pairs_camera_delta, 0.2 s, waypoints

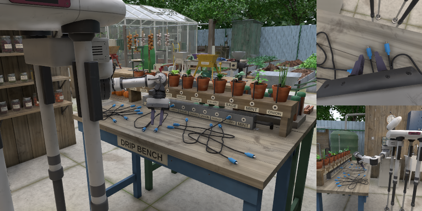R -8 86 1216, -9 97 -24, -98 -4 21, 31. Base. Camera 438, -1 -97 -26

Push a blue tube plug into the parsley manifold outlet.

position x=-2 y=+21 z=-4 rotation rx=-0.1 ry=+0.9 rz=+0.2 | base forward=+0 left=+0 turn_left=+0.0
